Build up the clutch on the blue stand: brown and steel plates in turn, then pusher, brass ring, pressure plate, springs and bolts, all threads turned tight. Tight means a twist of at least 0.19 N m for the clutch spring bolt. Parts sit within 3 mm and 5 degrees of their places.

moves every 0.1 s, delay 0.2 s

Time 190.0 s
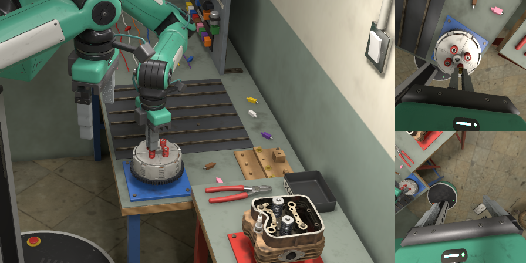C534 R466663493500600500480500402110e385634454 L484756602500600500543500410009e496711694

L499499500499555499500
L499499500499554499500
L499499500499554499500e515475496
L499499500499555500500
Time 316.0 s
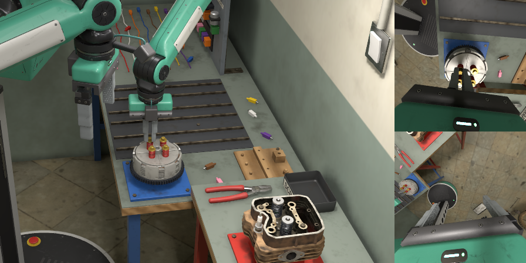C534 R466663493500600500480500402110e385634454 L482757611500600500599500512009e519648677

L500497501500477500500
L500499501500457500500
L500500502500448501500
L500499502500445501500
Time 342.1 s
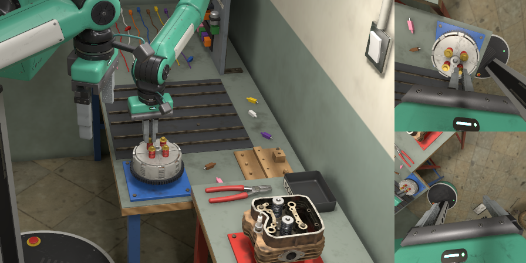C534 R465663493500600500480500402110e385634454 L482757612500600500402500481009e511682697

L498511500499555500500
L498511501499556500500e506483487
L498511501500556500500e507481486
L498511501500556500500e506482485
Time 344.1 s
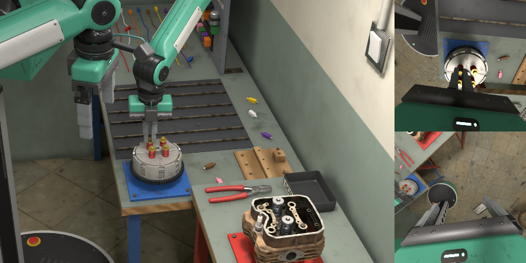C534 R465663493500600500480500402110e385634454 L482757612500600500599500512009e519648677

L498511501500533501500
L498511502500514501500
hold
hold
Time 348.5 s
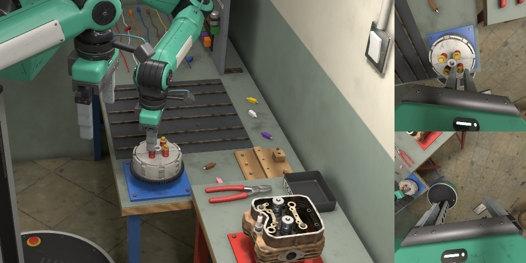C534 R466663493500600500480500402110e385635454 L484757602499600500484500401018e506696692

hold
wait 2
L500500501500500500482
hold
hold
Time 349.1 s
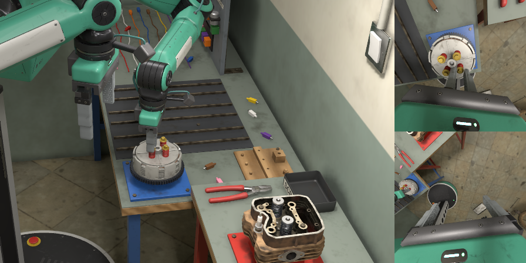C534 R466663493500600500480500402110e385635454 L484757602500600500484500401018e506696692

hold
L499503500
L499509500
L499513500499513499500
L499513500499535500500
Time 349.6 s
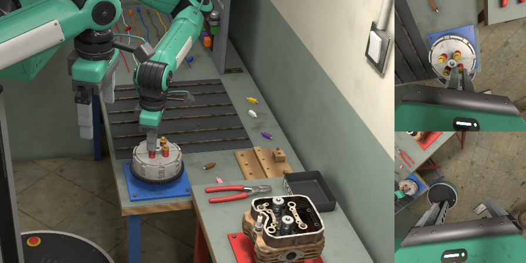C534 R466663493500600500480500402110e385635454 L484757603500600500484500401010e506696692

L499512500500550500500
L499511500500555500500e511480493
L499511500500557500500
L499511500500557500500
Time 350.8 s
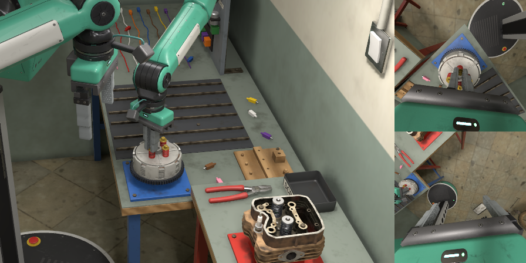C534 R465663493500600500480500402110e385634454 L484757602500600500429500570010e516672683

hold
hold
hold
L502505502500500500514
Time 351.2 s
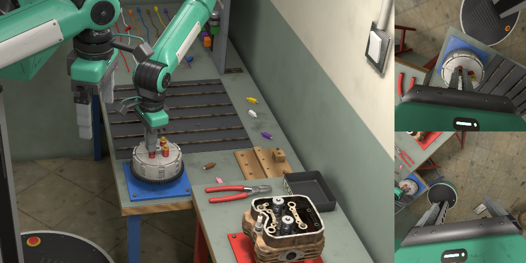C534 R465663493500600500480500402110e385634454 L484757602500600500453500588009e517668681

L502499502
L500493503
L499486503
L500490506
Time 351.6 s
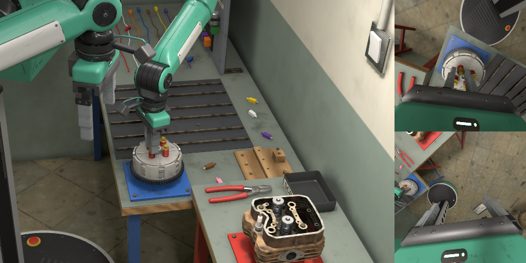C534 R466663493500600500480500402110e385634454 L485757602500600500453500588023e518668681

L504496511
L512499519
L517500525e498491526
L514500523e498491523
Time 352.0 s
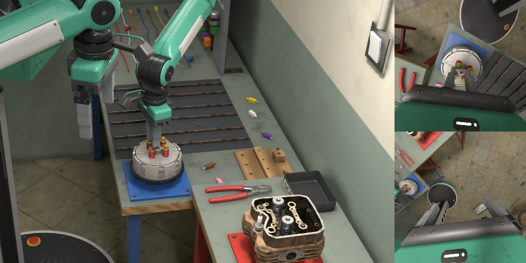C534 R465663493500600500480500402110e385635454 L486754605500600500453500588023e518665684

L508500516
L503504508
L500508502500500500494
L499507501
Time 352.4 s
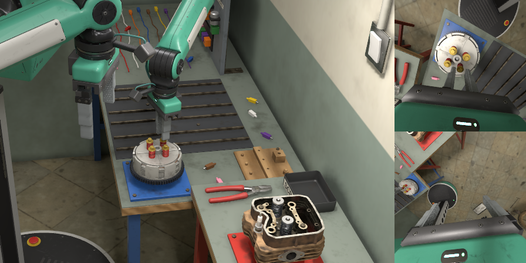C534 R466663493500600500480500402110e385634454 L491754614500600500453500588023e517662694

L499505501
hold
hold
L500499501
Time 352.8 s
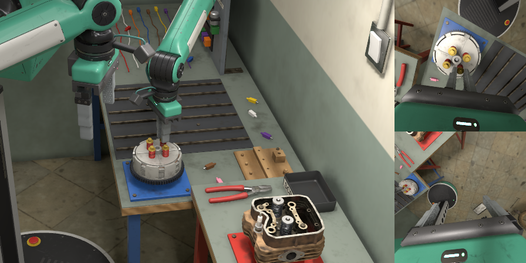C534 R466663493500600500480500402110e385635454 L491757614500600500453500588017e516664694

hold
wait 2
L499500501500500500483
hold
hold
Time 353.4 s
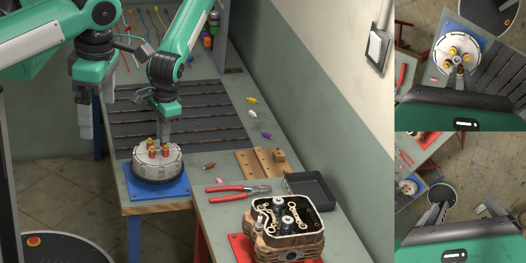C534 R466663493500600500480500402110e385635454 L491757614500600500453500588017e516664694

hold
L499503501
L499510501
L499514501500513500500
L499514501500535500500
L499513501500550500500e504489487
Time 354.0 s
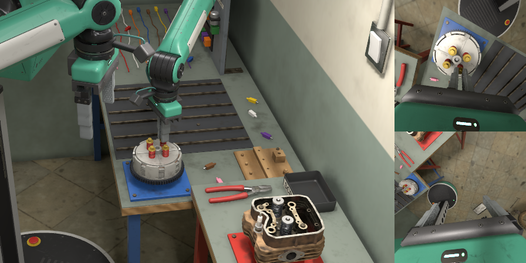C534 R465663493500600500480500402110e385634454 L491757614500600500453500588010e516664694

L499513501500556500500e504487485
L499513501500558500500e503489484
L500513501500558500500e503488485
L500513501499557500500e502488483
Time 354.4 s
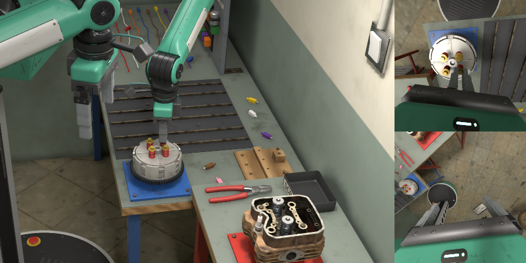C534 R465663493500600500480500402110e385634454 L491757614500600500514500599010e518658690

L500513501499557500500e501499493
L500513500500558500500e500507494
L499513500500558500500e501500489
L499513500499546500500e501497487
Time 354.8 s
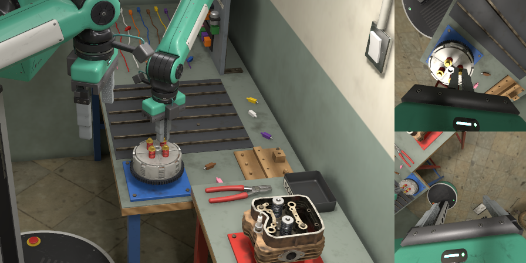C534 R465663493500600500480500402110e385635454 L491757614500600500582500557009e519651685

L499513501499523500500
hold
L499513502500501501500
hold
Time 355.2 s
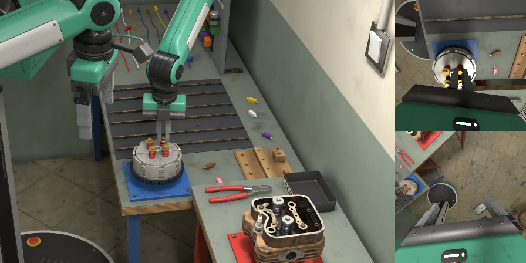C534 R465663493500600500480500402110e385634454 L491757613501600500600499499010e519647683

hold
L499513502500500500500
hold
hold
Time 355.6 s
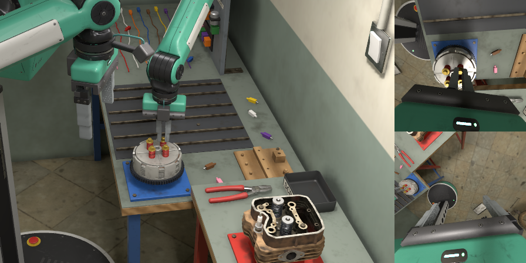C534 R465663493500600500480500402110e385634454 L491757613500600500600500498009e519647682

L499506502500500501514
L499499502
L499493502
L499488501499496500500
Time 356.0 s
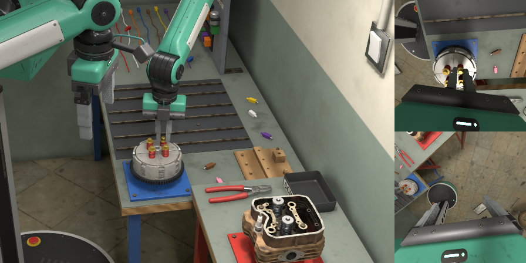C534 R466663493500600500480500402110e385634454 L491757614499600500600501498023e519647682

L498490501500478499500
L498496501500459500500
L499500501500449500500
L500500501500447500500e499516510
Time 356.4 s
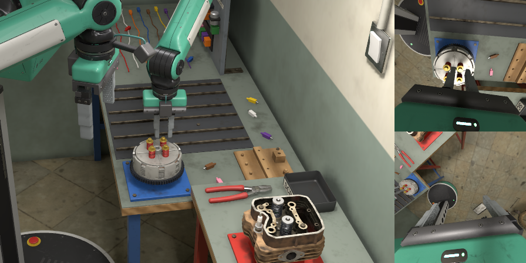C534 R466663493500600500480500402110e385634454 L491754614500600500598500520023e519646684

L499500501500447500500
L499500501500448500500
L499500501500447500500e498516509
L500500502500447500500
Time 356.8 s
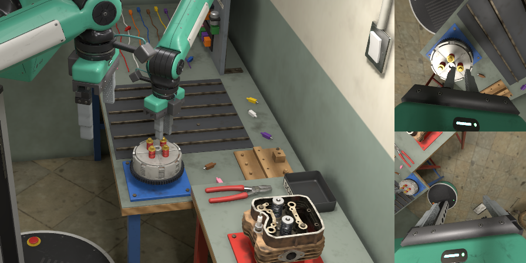C534 R466663493500600500480500402110e385635454 L491754614500600500556500583023e518653689

L499500501499447500500
L499500501499447500500e497516511
L499500501500447500500
L499500501500447501500
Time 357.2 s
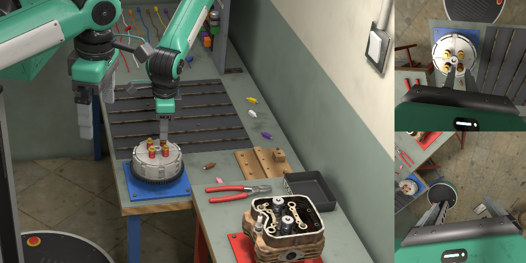C534 R466663493500600500480500402110e385635454 L491754614500600500481500598023e517660694

L499500501500447501500
L500499501500447500500e496515507
L499499501500447500500
L499500501500447500500
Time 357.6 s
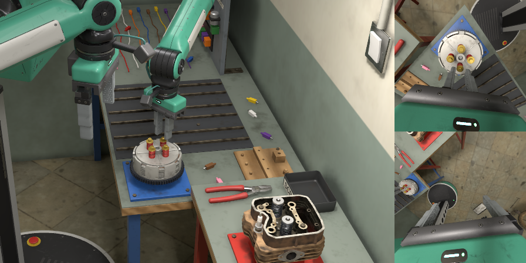C534 R466663493500600500480500402110e385635454 L491754614499600500417499556023e515667698

L500500501500448500500
L500500501500448500500e494516506
L499500501500447500500
L499500501500447500500
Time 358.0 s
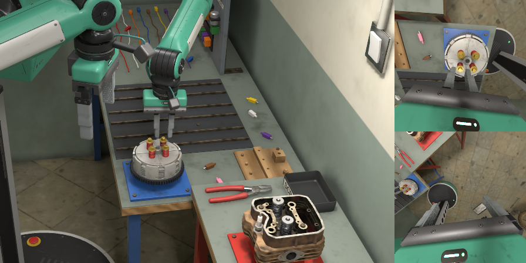C534 R466663493500600500480500402110e385635454 L491754614500600500402500481023e513675701

L499500501500447500500
L500499501500450500500e494515503
L500499498500469500500
L501499493500489500500
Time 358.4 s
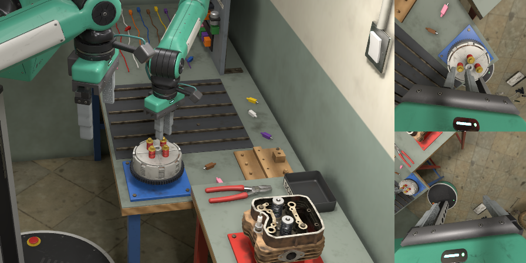C534 R466663493500600500480500402110e385635454 L491754613500600500444500417023e509683703

L502500485
L503500481
L503499483
L502499489
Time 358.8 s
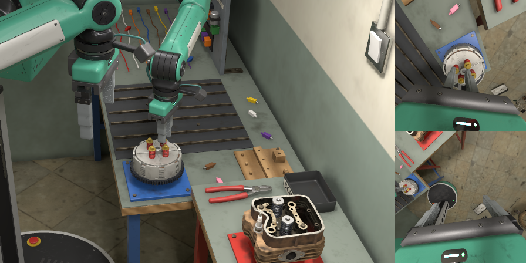C534 R466663493500600500480500402110e385635454 L492754609500600500460500408023e509685700

L501503496
L500507500500500500494
L499507501
L499505501
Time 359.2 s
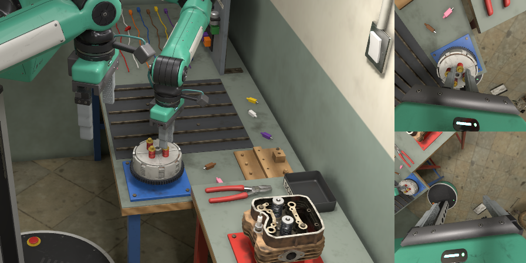C534 R466663493500600500480500402110e385635454 L494755604500600500460500408023e510686695

hold
hold
hold
hold
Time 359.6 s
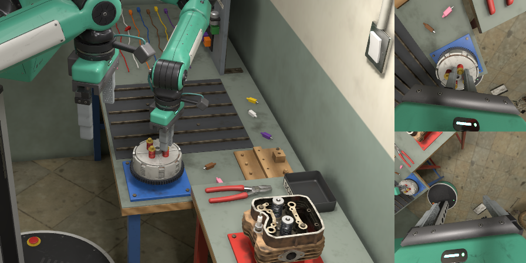C534 R466663493500600500480500402110e385635454 L494757605500600500460500408017e510687694

hold
L499499501499500500483
hold
L499500501500500500500
hold
L499503501
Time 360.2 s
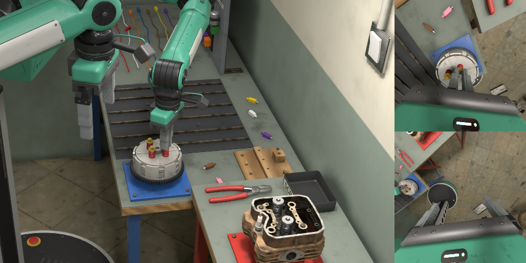C534 R466663493500600500480500402110e385635454 L494757604500600500460500408009e510687695

L499510501
L499514501500512500500
L499514501500534500500e504493496
L499513501499550500500e506486494
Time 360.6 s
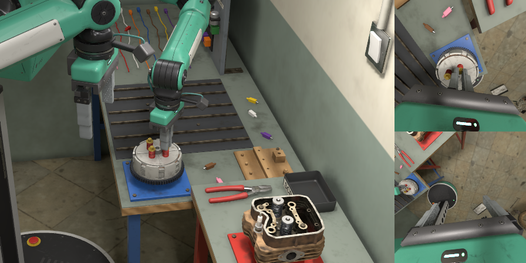C534 R465663493500600500480500402110e385635454 L493757604500600500458500409009e510687694

L500513501500556500500e507485493
L499513501500557500500e506487492
L499513502500558500500e506486493
L499513502500559500500
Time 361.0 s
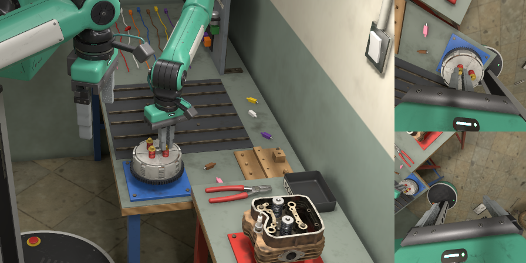C534 R465663493500600500480500402110e385634454 L493758604500600500410500457009e513681692

L500513502499558500500
L500513502499557500500
L500513502499557500500
L501513502500545500500e503490491
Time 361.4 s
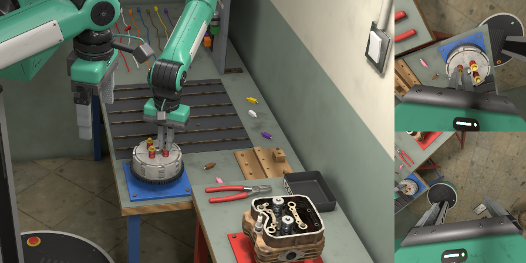C534 R465663493500600500480500402110e385634454 L493757604500600500408500539009e516672689

L501513502500524500500
hold
hold
hold
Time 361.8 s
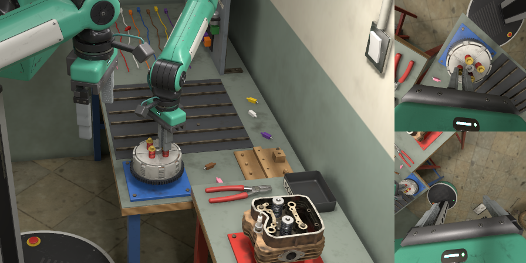C534 R465663493500600500480500402110e385634454 L493757604500600500438500579010e517666686

L502506502499501500513
L502499502
L501493502500500500500
L498488503
L493490505
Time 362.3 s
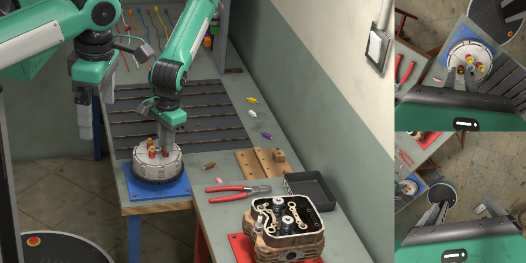C534 R466663493500600500480500402110e385634454 L494757604500600500439500579023e517666686

L488496508
L481499513
L476500517
L478500515
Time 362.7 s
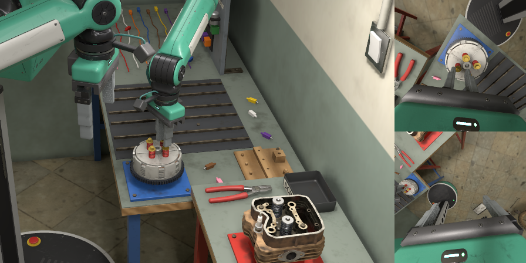C534 R466663493500600500480500402110e385635454 L491754606500600500439500579023e517664688

L484501511
L492504506
L497508502500500500494
L499507501
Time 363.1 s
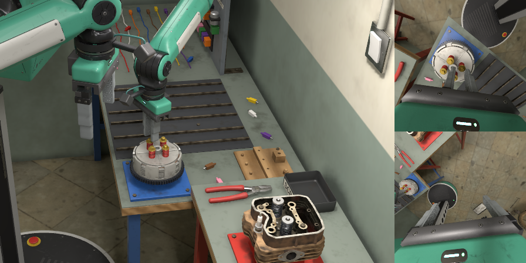C534 R466663493500600500480500402110e385634454 L483754611500600500439500579023e517666691

L500504501
hold
hold
L499500501
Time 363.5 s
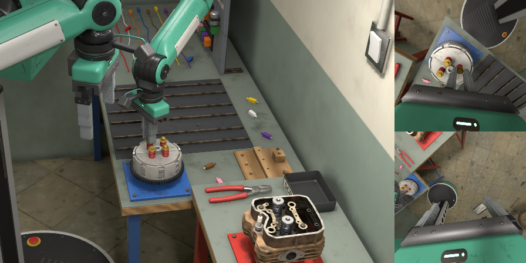C534 R466663493500600500480500402110e385634454 L482757612500600500439500579017e516668691

hold
hold
hold
L499499501500500500483
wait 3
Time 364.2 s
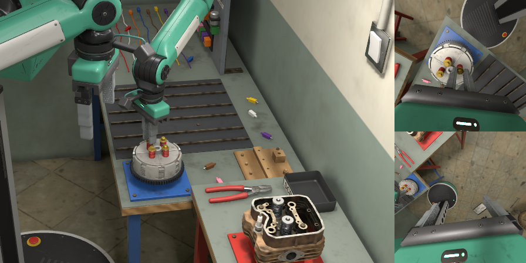C534 R466663493500600500480500402110e385634454 L482757612500600500439500579016e516668691

L499504502
L499511502
L499514502500512500500e501501493
L499514502500534500500e503492487
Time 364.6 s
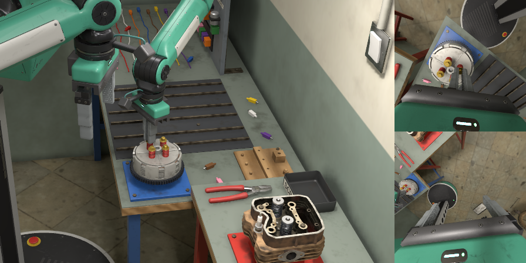C534 R466663493500600500480500402110e385634454 L482757611500600500439500580008e516668691

L499514502500550500500e504487485
L499514502500556500500e504485484
L499514502500558500500
L499514501500559500500
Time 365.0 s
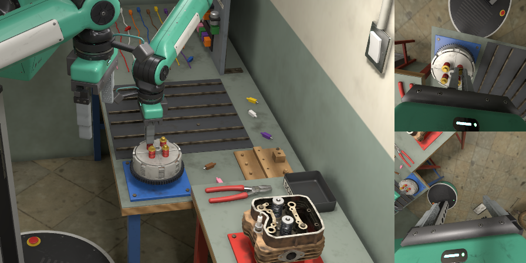C534 R465663493500600500480500402110e385634454 L482757611500600500486500599009e518662687

L499514501500558500500
L500514501500558500500e501496488
L500514500499557500500e500501491
L500514500499557500500e500506495
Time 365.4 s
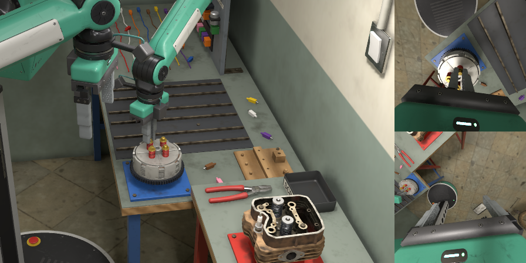C534 R465663493500600500480500402110e385634454 L482757612500600500564499576010e519653680

L499514500499546500500e500510498
L499514500499524500500e500512500
Le500511499
L498514500500502501500
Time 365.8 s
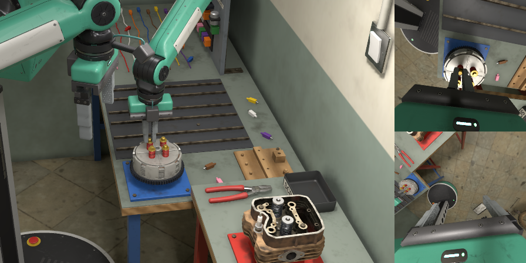C534 R465663493500600500480500402110e385635454 L482757612501600500598499518010e519651679

hold
hold
L498506500500501501513
L498499500
